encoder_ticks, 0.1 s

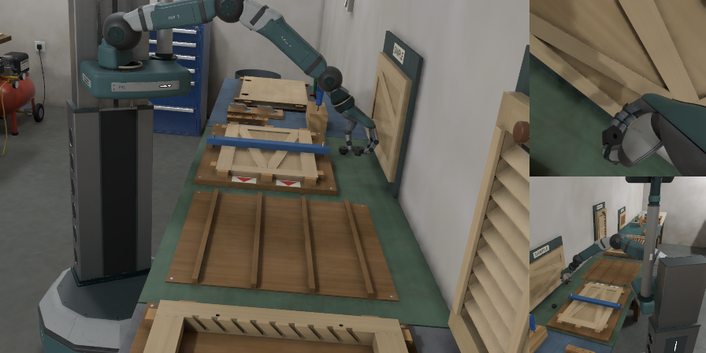R joints -55 65 61 16 0, 475 620 76, 0 0 -100, 57 82 1, 31, tips 16 25 124, 24 70 125, 7 70 125. Torso joints 692. Base. Camera 1832 -470 643, -81 46 -37, 46 88 8
1422,2791,2745,2231,2048,31,16,25,124,24,70,125,7,70,125,692,0,0,2048

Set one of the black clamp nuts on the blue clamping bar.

1422,2761,2754,2255,2048,16,16,33,122,24,65,124,6,66,124,692,0,0,2048
